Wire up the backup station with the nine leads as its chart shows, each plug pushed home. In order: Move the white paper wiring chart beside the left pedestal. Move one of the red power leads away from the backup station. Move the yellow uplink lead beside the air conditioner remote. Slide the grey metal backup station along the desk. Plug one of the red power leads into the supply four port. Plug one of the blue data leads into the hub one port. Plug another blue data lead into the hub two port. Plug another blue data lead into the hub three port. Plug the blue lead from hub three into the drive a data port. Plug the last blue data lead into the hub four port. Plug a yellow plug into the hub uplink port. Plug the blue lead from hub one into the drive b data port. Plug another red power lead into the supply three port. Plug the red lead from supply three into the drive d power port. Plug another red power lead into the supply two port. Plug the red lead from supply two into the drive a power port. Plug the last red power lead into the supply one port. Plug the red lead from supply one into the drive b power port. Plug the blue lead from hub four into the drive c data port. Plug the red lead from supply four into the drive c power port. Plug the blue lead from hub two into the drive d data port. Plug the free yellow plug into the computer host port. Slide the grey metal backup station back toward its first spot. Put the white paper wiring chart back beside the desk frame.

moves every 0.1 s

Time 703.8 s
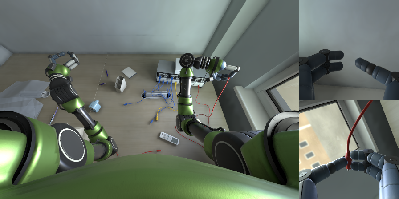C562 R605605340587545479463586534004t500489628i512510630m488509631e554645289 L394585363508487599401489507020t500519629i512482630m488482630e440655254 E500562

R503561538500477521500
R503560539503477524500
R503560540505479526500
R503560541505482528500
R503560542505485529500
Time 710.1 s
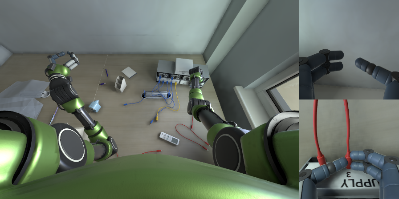C562 R607703396502599513400501509003t500489627i512510630m488509631e570632307 L394585363508487599401489507020t500519629i512482630m488482630e440655254 E500562

Rt500511493i500490495m500490494
Rt500505497i500496498m500496497
Rt500499500i500501500m500501500
R499499498t500498500i500502500m500502500
Rt500497500i500503500m500503500
Rt500496500i500504500m500504500
Rt500493501i500506500m500508500
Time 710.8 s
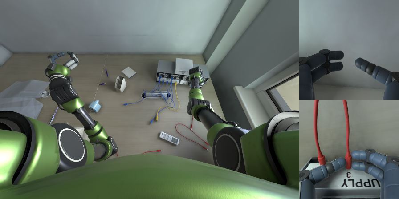C562 R607703396502599513400501509009t500486628i512513630m488512631e570632307 L394585363508487599401489507020t500519629i512482630m488482630e440655254 E500562

hold
Rt500497501
Rt500499501
hold
R500496494
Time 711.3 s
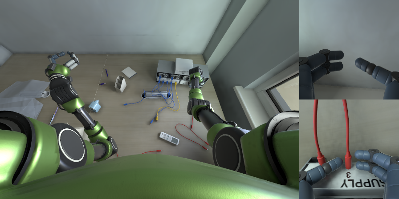C562 R607703396502599513400501509021t500480629i512518631m488519631e570632307 L394585363508487599401489507020t500519629i512482630m488482630e440655254 E500562

R499493488
R498485483
R497477480
R497464481500501500500
R498452483
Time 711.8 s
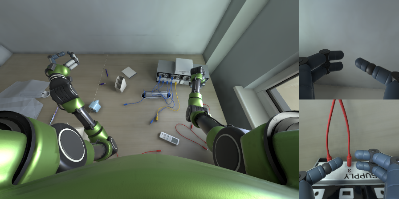C562 R606693389502599513400501509021t500480629i512518631m488519631e568639299 L394585363508487599401489507020t500519629i512482630m488482630e440655254 E500562

R499440487502501501500
R501434489504501501500
R505430489512501503500
R508429487519502504500
R509429482528501505500
